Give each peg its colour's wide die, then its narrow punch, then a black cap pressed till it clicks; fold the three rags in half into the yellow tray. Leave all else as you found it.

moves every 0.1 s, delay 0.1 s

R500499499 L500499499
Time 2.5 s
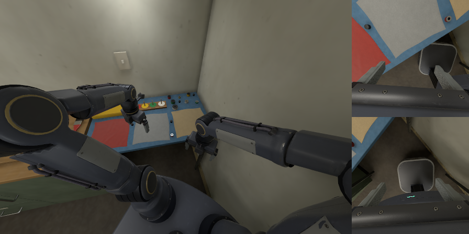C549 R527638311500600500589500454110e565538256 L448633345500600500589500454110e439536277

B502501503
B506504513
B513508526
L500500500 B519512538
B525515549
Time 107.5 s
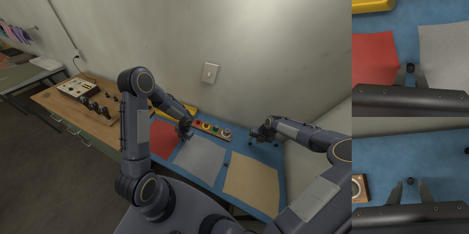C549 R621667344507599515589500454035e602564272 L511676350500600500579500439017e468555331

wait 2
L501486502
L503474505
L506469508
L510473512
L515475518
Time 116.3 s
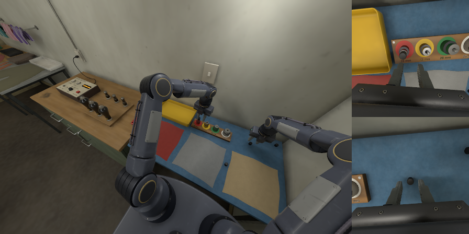C549 R621667344507599515589500454035e602564272 L542653374500600500579500438031e481561335

L514500462500503500500
L516501462500503500500
L518502460500504500500
L519502460499504500500
L521503461499504499500
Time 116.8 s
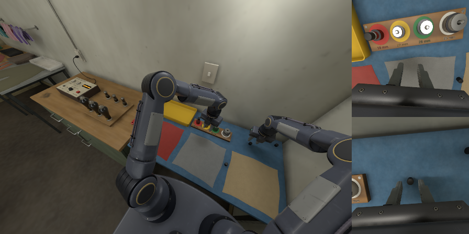C549 R621667344507599515589500454035e602564272 L549654356500600501575501434031e485558330

L523504459500504499500
L522504460500504500500e518501493
L521504460500504500500
L519506462500504500500
L517506463500504500500
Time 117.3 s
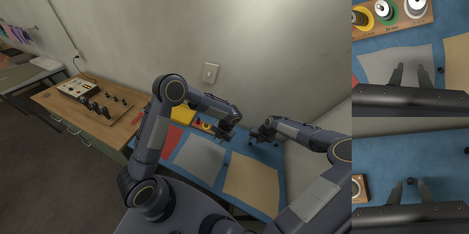C549 R621667344507599515589500454035e602564272 L561656335500600500570500429031e494557326

L515507464
L513509466
L511513469500501500500
L510516470
L508517472
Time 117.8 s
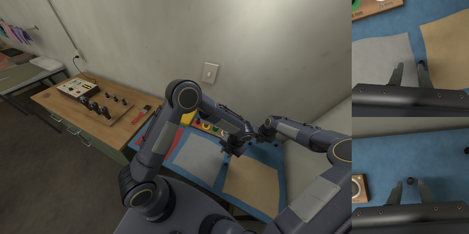C549 R621667344507599515589500454035e602564273 L569662318500600500568501426031e504558320

L507515476
L503509485
L501503494
hold
hold
hold
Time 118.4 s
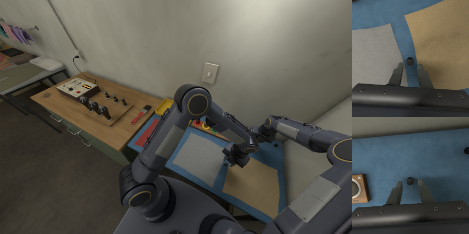C549 R621667344507599515589500454035e602564273 L572667310500600500567500426031e511560317

hold
L498499500
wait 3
L499505500
L500510500
L500513500
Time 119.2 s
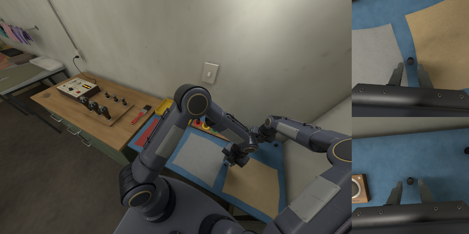C549 R621667344507599515589500454035e602564273 L572669310500600500567500426031e511561317

L500513500499499499500
L499514500
L499512500
L499507499
hold
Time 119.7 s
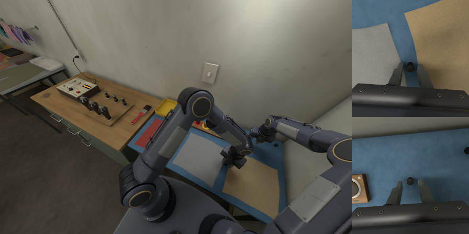C549 R621667344507599515589500454035e602564272 L572676310500600499568499427031e514564318

hold
hold
L499499500501500500469
hold
hold
hold
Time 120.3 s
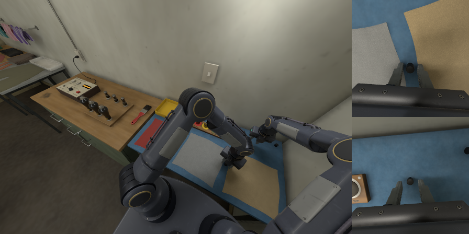C549 R621667344507599515589500454035e602564273 L572676310500600500568500427031e514564317

hold
hold
hold
hold
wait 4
L497485503
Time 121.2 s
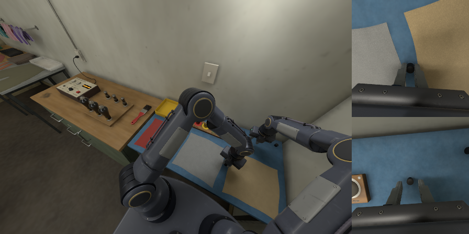C549 R621667344507599515589500454035e602564273 L572676310500600500568500427016e514564317

L496472507e483490506
L495469512e480490507
L494477516500499500500
L492480524499497500500
L490482531500496500500
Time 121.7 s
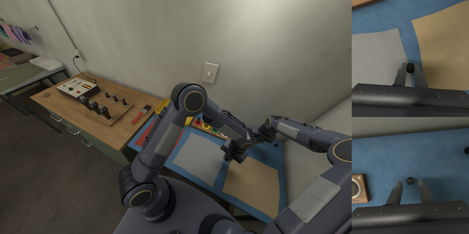C549 R621667344507599515589500454035e602564272 L570665315500600500568500427016e507560319

L487484539500497500500
L485486544500497500500
L484488548500496500500
L484490550500496500500
L485492549500497500500
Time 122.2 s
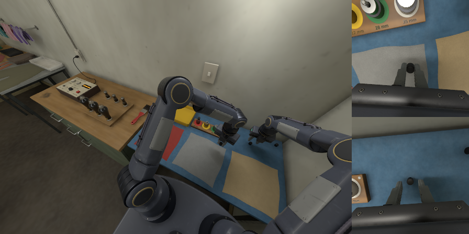C549 R621667344507599515589500454035e602564272 L563657338500600499574499432016e495559327

L486495548501497500500
L487497546501496500500
L488499544
L490500539500497500500
L491501537500497500500
